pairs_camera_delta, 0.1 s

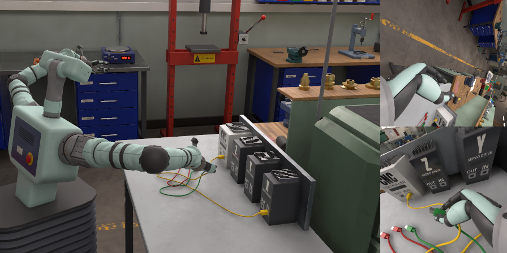R 65 171 1884, -15 17 97, 92 39 8, 2, tips 13 30 104, 13 51 106, 6 38 53. L -429 -313 2360, 99 -12 -5, -12 -70 -71, 13, tips 13 -21 104, 13 -58 105, 5 -36 62. Base. Camera 914, 4 -93 -36

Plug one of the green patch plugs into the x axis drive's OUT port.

R: position x=+21 y=+2 z=-44 rotation rx=+5.5 ry=+3.6 rz=+12.1 grip=-2 thumb thumb_x=+0 thumb_y=+11 thumb_z=-4 index index_x=+2 index_y=-12 index_z=-4 middle middle_x=+0 middle_y=+0 middle_z=+0 | L: position x=+0 y=+0 z=+0 rotation rx=+0.0 ry=-0.1 rz=+0.0 grip=-1 thumb thumb_x=+0 thumb_y=+0 thumb_z=+0 index index_x=+0 index_y=+0 index_z=+0 middle middle_x=+0 middle_y=+0 middle_z=+0
